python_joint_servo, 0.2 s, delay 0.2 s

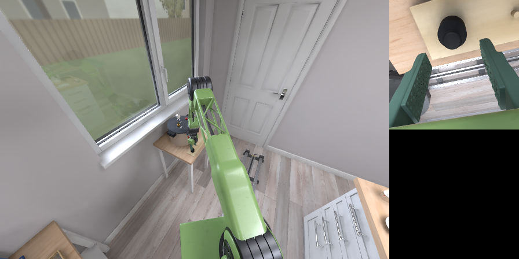R joints -6 65 99 0 16 -46, 872 79 77, 0 0 -100, 78 -63 0, 58. Torso joints 838. Base. Head -8 41. Camera 23 183 1048, 75 -10 -66, -14 -99 0
arm.servo_j([-0.097, 1.135, 1.728, 0.007, 0.280, -0.797])
arm.gripper.move(0.058)
torso.move(0.838)
base.move(0.000, 0.000, 0.000)
head.move(-0.138, 0.715)

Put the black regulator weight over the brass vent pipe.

arm.servo_j([-0.104, 1.189, 1.693, 0.004, 0.259, -0.787])
head.move(-0.135, 0.716)
